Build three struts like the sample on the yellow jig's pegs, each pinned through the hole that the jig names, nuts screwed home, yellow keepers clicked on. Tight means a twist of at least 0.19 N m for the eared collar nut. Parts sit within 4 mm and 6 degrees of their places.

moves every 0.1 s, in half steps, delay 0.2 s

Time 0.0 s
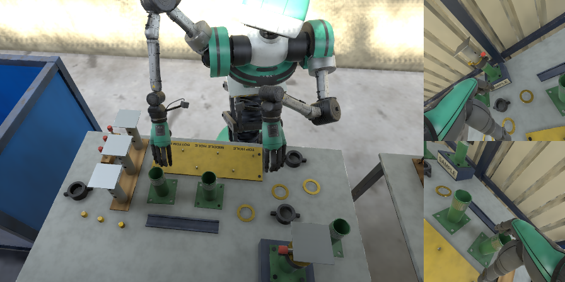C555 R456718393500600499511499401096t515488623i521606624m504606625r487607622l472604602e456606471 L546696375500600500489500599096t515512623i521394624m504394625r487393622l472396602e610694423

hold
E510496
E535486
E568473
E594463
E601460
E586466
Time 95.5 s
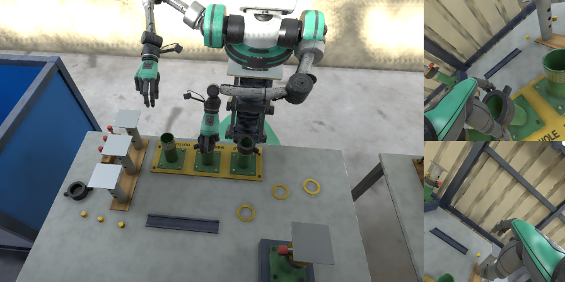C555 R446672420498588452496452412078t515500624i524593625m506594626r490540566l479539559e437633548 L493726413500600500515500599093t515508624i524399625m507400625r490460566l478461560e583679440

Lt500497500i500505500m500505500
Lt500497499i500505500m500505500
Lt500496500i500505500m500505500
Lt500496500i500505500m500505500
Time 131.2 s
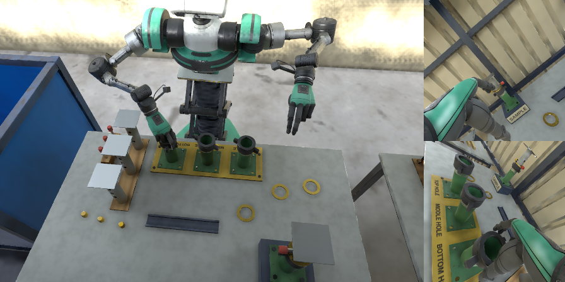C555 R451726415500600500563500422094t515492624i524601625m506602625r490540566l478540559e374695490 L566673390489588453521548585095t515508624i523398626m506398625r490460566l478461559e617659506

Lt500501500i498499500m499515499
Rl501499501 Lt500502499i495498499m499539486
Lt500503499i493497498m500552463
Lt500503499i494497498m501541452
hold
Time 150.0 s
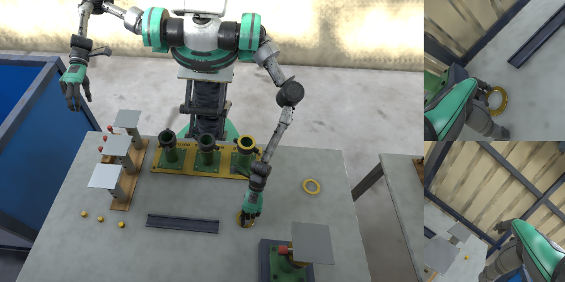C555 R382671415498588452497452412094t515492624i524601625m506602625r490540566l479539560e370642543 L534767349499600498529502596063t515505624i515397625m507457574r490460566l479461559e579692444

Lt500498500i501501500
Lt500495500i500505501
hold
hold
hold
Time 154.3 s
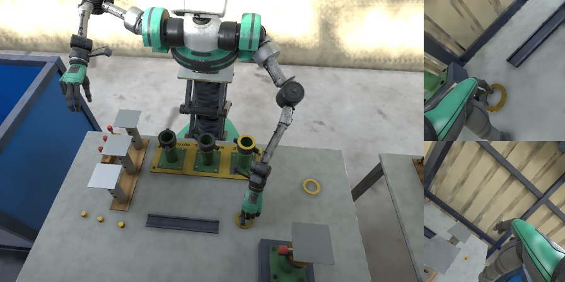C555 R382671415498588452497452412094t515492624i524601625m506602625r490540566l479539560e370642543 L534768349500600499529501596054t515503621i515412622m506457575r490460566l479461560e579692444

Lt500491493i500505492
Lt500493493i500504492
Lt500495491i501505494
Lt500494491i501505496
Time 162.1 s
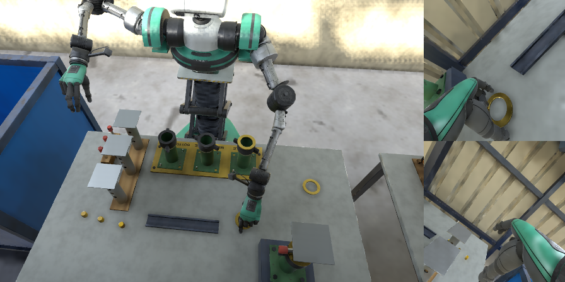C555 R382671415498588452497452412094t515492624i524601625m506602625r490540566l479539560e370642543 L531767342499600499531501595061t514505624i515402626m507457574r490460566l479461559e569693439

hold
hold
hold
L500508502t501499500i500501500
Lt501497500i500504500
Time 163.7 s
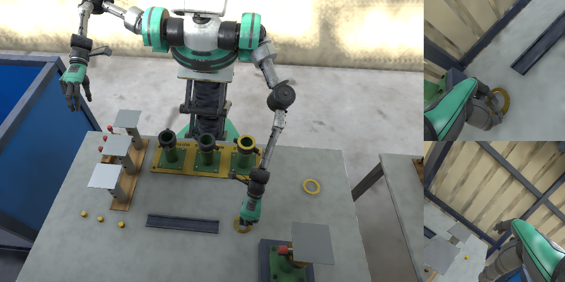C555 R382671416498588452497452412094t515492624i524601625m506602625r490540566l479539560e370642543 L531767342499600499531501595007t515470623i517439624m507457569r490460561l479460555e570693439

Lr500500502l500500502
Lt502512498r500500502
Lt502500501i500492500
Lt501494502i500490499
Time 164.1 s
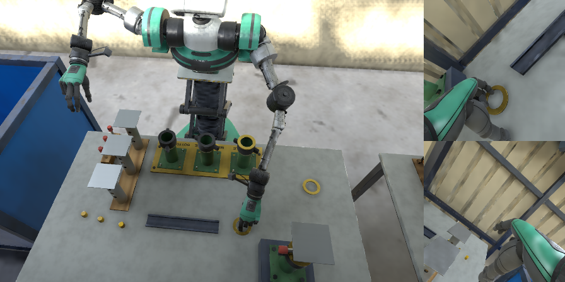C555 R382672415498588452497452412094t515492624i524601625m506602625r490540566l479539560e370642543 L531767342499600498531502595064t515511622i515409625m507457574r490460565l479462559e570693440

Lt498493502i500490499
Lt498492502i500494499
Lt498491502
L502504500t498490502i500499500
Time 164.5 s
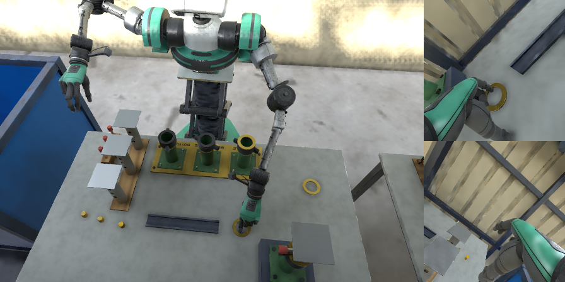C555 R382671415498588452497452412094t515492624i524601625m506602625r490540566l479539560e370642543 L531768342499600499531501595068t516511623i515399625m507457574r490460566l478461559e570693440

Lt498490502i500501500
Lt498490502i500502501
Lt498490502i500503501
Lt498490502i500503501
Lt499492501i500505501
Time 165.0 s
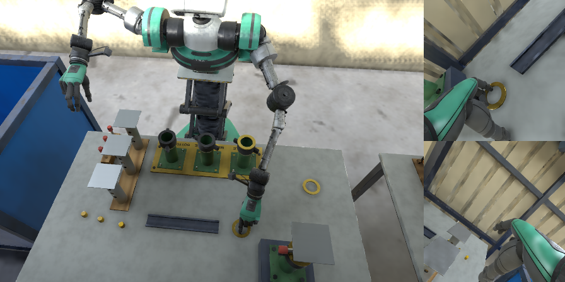C555 R382671415498588452497452412094t515492624i524601625m506602625r490540566l479539560e370642543 L531768342500600499531501595065t515507624i515398625m507457574r490460566l478461559e569693439

L502508500t500483502i500515503m500500498r500500498l501500499
Lt501469501i501529502m500500497r500500497l501500497
Lt502455498i502542498
Lt503460496i503536496m500500497r500500497
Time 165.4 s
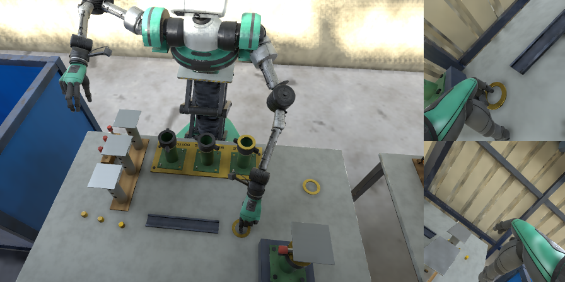C555 R382671415498588452497452412094t515492624i524601625m506602625r490540566l479539560e370642543 L531767342499600499531501595050t514499625i515411628m507456573r490460564l479461558e569693439

Lt502472493i502523493m500500497r500500497l501500497
Lt499528499i498468499m499500503r500500502l500500502
Lt499544500i498454499r500499504
Lt499550499i498449497m500500502
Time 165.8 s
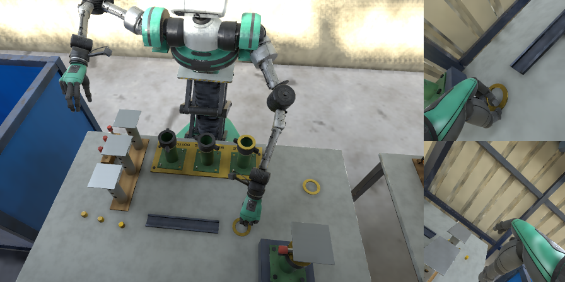C555 R382672415498588452497452412094t515492624i524601625m506602625r490540566l479539560e370642543 L531767342499600499531501595001t516465622i517442623m507457570r490460562l479461556e570693439

Lt499538495i500477497m500500501r500500502l500500502
Lt501521495i500502501
Lt502514496i500505503
Lt503507498i500506503
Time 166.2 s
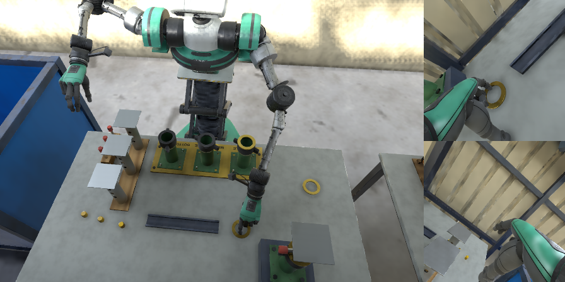C555 R382672415498588452497452412094t515492624i524601625m506602625r490540566l479539560e370642543 L532768342499600499531501595076t515517620i515395623m506457574r490460566l479461559e569693439

Lt499494502i500505502
Lt498485505i501506502
Lt498483505i501506501
Lt499485505i500514503
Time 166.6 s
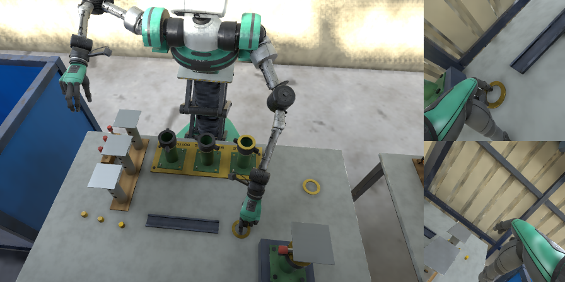C555 R382671415498588452497452412094t515492624i524601625m506602625r490540566l479539560e370642543 L531768342499600498531502595075t516517621i515398625m506457574r490460566l479461559e570693440

Lt500472506i501528502m500500497r500500497l500499498
Lt501461504i502539499l501500497
L502510502t501467502i502532498m500500497r500500497
L502516502t502468499i503527494m500500497r500500497l501499498
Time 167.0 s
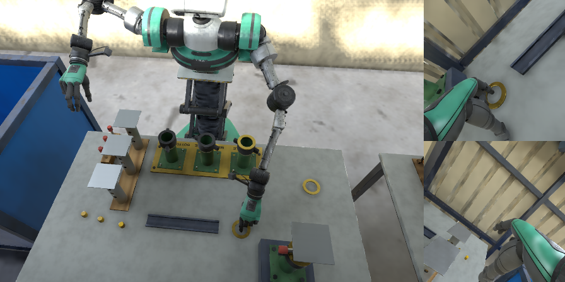C555 R382671415498588452497452412094t515492624i524601625m506602625r490540566l479539560e370642543 L531767341499600498531502595042t515495627i515420627m506457572r490460564l479461558e570693440

Lt502472496i501513495m500500497r500500497l501500498
Lt502478496i501505498m500500497r500500497l500500498
Lt501490497i499495501m500500497r500500497l500500498
L500518500t499529498i497460504m500500502r500500502l500500502
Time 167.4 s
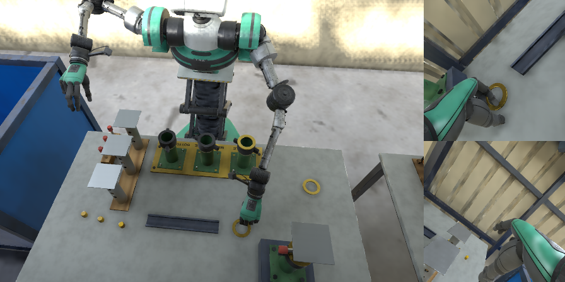C555 R382671416498588452497452412094t515492624i524601625m506602625r490540566l479539560e370642543 L532766342500600500531501595006t515472626i518446622m506457568r490460561l479461555e569692439

Lt499540498i497451503
Lt499542496i497450499
Lt500533494i500488498m500500505r500500502l500500502
Lt500519495i500504501r500500502
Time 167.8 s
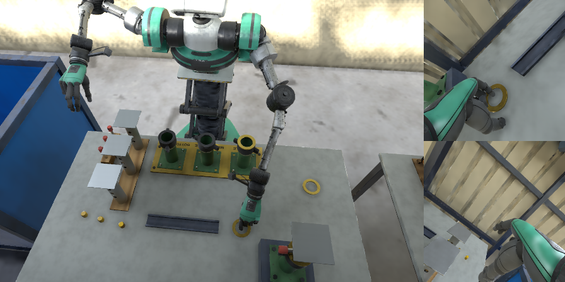C555 R382672415498588452497452412094t515492624i524601625m506602625r490540566l479539560e370642543 L531767341499600499531501595055t515499624i515402625m506457570r490460562l479461557e569693439

Lt501508497i500509502l500500502
Lt502498500i500510502r500500502l500500502
L500500500t502487504i500511502
Lt500484505i501511502
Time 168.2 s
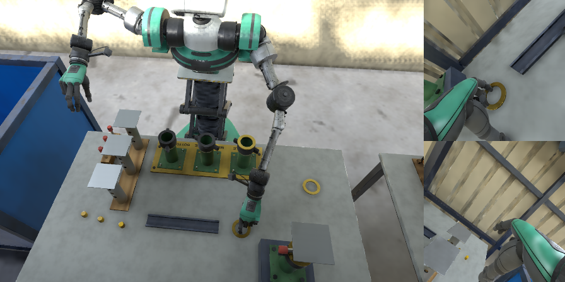C555 R382671415498588452497452412094t515492624i524601625m506602625r490540566l479539560e370642543 L531768341499600498531502595073t516517620i514401624m506457574r491460565l479461559e569693440

Lt498487504i501510502
Lt496491502i501507501
Lt500492501
Lt500496500i500499500
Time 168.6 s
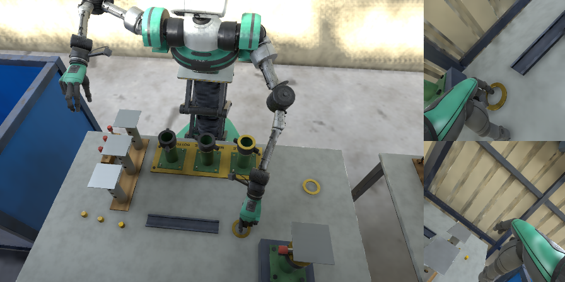C555 R382671415498588452497452412094t515492624i524601625m506602625r490540566l479539560e370642543 L531767341499600498531502595056t515504624i515410626m506457574r491460565l479461560e569693439

Lt504500500i500495500
Lt501500500i500493500
Lt501501501i500493500
Li500496499
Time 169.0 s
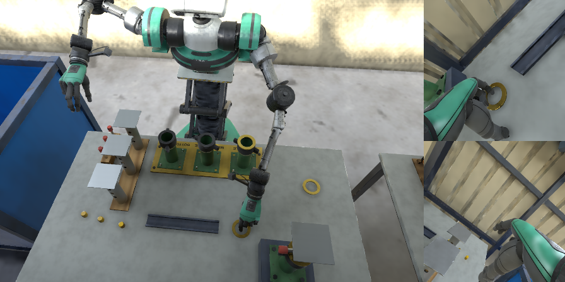C555 R382671415498588452497452412094t515492624i524601625m506602625r490540566l479539560e370642543 L531767341499600499531501595056t516502624i515406626m506457574r491460565l479461560e569693439

Lt501501500
Lt501502500
hold
Lt501503500
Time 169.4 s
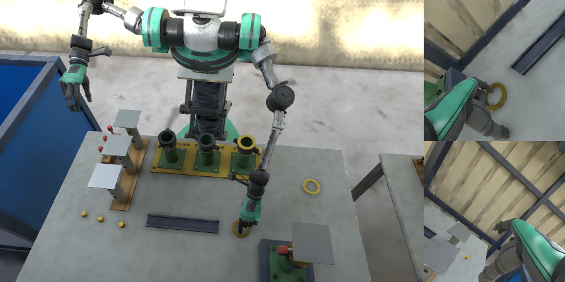C555 R382672415498588452497452412094t515492624i524601625m506602625r490540566l479539560e370642543 L531767341499600499531501595059t515503625i515402625m506457574r491460565l479461560e569693439

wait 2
L502494502
L502482502
L502462502t500502499
L502452502500500500500t499500499
L503454504t499499500
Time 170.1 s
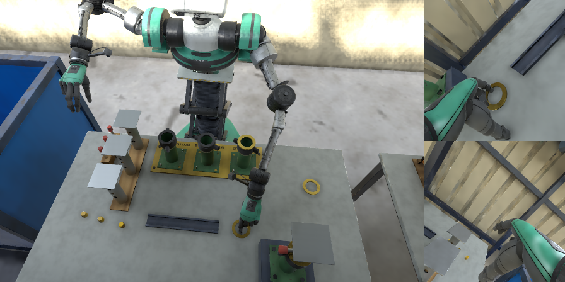C555 R382672415498588452497452412094t515492624i524601625m506602625r490540566l479539560e370642543 L531765341500600499531501595061t516505625i515402625m506457574r491460565l479461560e571691440

L502466502502502500500
L500482502
L500492500
hold
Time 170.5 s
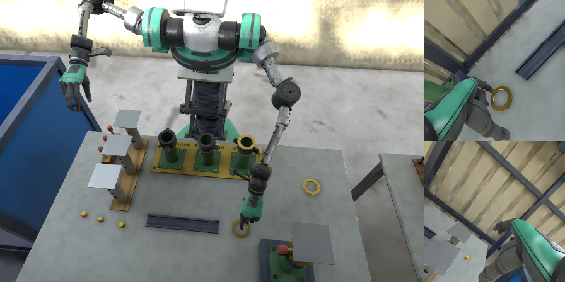C555 R382671415498588452497452412094t515492624i524601625m506602625r490540566l479539560e370642543 L532757342500600500532501595061t515505624i515402625m506457574r491460565l479461560e574689440

hold
L497498492500494500500
L494498483500486500500
L485500468500478500500
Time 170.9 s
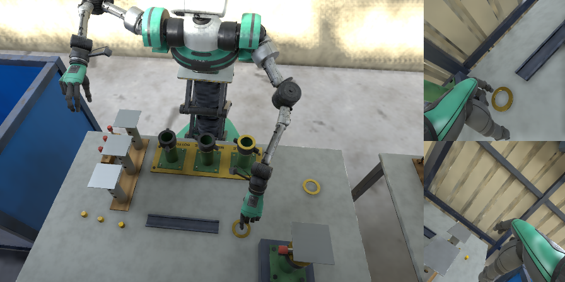C555 R382671415498588452497452412094t515492624i524601625m506602625r490540566l479539560e370642543 L532757341500600500531500595060t515504624i515402625m506457574r491460565l479461560e574689440

L482502460500472500500
L483500466500474500500
L491498477500480498500
L496498488
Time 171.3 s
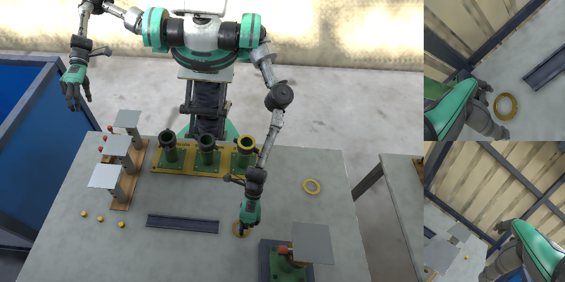C555 R382672415498588452497452412094t515492624i524601625m506602625r490540566l479539560e370642543 L529757335499600500515500599060t515504624i515402625m506457574r491460565l479461560e563688436

hold
hold
hold
hold
L498520500
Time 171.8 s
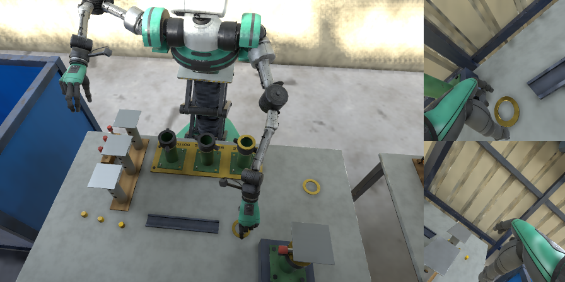C555 R382672415498588452497452412094t515492624i524601625m506602625r490540566l479539560e370642543 L528757333500600500510500599060t515504624i515402625m506457574r491460565l479461560e560688435

L498538498
L498548500
L500540498
L500536500
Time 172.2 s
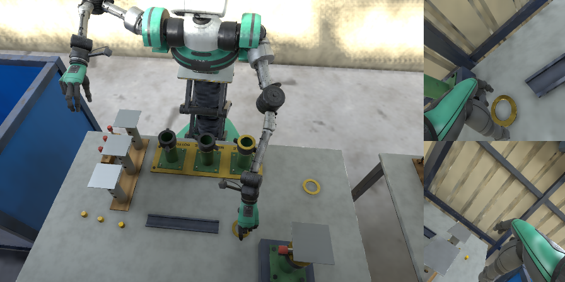C555 R382672415498588452497452412094t515492624i524601625m506602625r490540566l479539560e370642543 L528763333500600500511500599060t515504624i515402625m506457574r491460565l479461560e556690435

L500530500
L500518500
hold
hold
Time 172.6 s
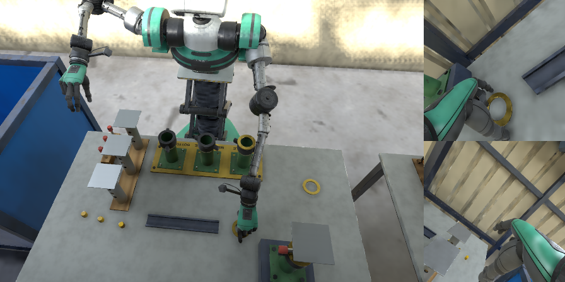C555 R382671415498588452497452412094t515492624i524601625m506602625r490540566l479539560e370642543 L528767333500600500510500599061t515505624i515402625m506457574r491460565l479461560e550692435

hold
Lt501499500
hold
L502512502
Lt501494500i501505500
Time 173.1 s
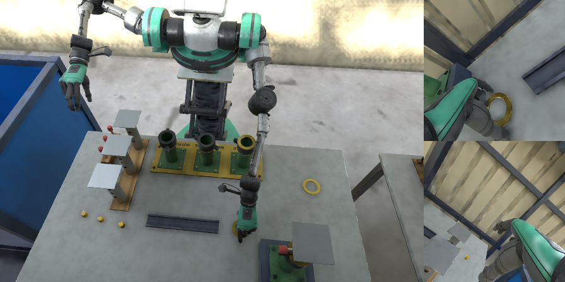C555 R382672415498588452497452412094t515492624i524601625m506602625r490540566l479539560e370642543 L528767333500600500510500599061t514506624i515402625m506457574r491460565l479461560e550692435

L502514502t501483502i501516502m500500499r500499499l500500499
Lt502466500i502533500m500500497r500500497l500500497
Lt503455497i503544496l501500497
Lt502466497i502532496m500500497r500500497
Lt501476498i501521498m500500497r500500497l501499498
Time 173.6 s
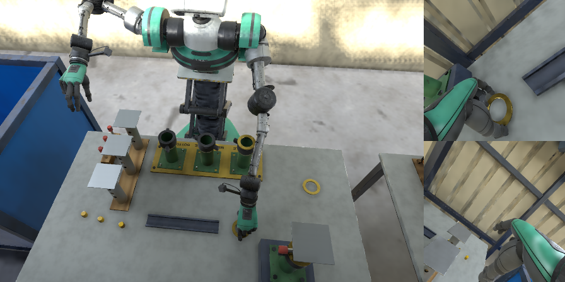C555 R382671416498588452497452412094t515492624i524601625m506602625r490540566l479539560e370642543 L527767333500600499510501599045t515495625i515414626m506457572r491460563l479461557e549692434

Lt501489499i501507499m500500497l501500498
Lt500499500i500498500m500500497r499500497l500500498
Lt500505499i500492499m500500497r499500497l500500498
Lt500502500i500495500m500499498r499499499
Lt501489499i501508499m500499500r500498500l500499500
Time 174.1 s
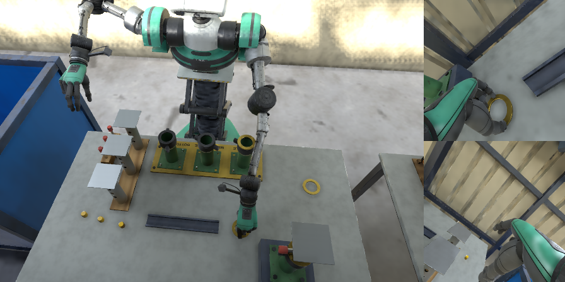C555 R382671416498588452497452412094t515492624i524601625m506602625r490540566l479539560e370642543 L527766333500600499510501599037t515490624i515419625m506457567r490460559l479460554e550692434

Lt501479498i501518498
L507518503t501478498i501519497m501500500l500499500
L505514503t502476497i502520496m500500499r500499499l500500499
L507508503t502475497i502521495
L507502503500498500500t501474496i502523495m500500499
L505494503
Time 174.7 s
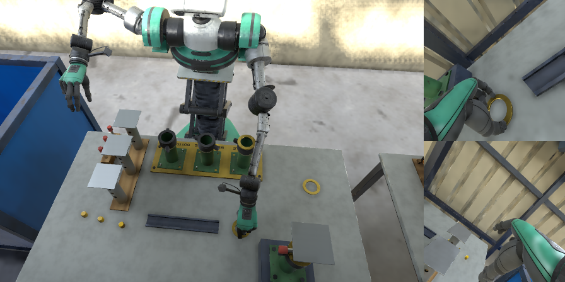C555 R382672415498588452497452412094t515492624i524601625m506602625r490540566l479539560e370642543 L527766333500600500510500599038t515490624i516419625m506456566r490458559l478459553e551692434

L502486502t501473496i502526495m500500499r500500499
L500476500t502471495i503527494l500499499
L500472500
L500470500t503469494i503529493m500500499
